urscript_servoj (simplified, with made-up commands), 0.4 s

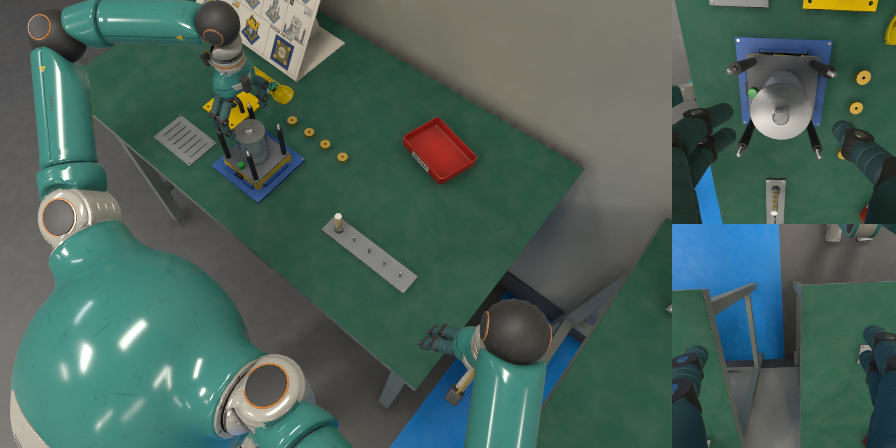R joints 115 127 -55 119 122 -108 -61, 322 -427 203, 1 1 -100, 0 100 1, 126, tips 0 -75 146, 12 74 147, -12 74 147. L joints 148 81 -93 108 -62 94 56, 468 214 173, 0 0 -100, 100 -3 0, 83, tips 0 51 146, 12 -50 147, -12 -50 147. Torso joints 322. Base. Camera 97 -376 968, 33 31 -89, 65 -76 -2
right: servoj([2.0066, 2.2148, -0.9534, 2.0818, 2.1330, -1.8869, -1.0731])
right: rq_move(0)
right: set_thumb([0.000, -0.075, 0.146])
right: set_index([0.012, 0.074, 0.147])
right: set_middle([-0.012, 0.074, 0.147])
left: servoj([2.5812, 1.4060, -1.6154, 1.8933, -1.0907, 1.6460, 0.9803])
left: rq_move(86)
left: set_thumb([0.000, 0.051, 0.146])
left: set_index([0.012, -0.050, 0.147])
left: set_middle([-0.012, -0.050, 0.147])
set_torso([0.322])
set_base([0.000, 0.000, 0.0000])

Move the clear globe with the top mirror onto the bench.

left: servoj([2.5653, 1.4040, -1.6162, 1.9147, -1.0958, 1.6222, 0.9958])
left: set_index([0.012, -0.050, 0.146])
set_base([0.000, 0.000, -0.0001])
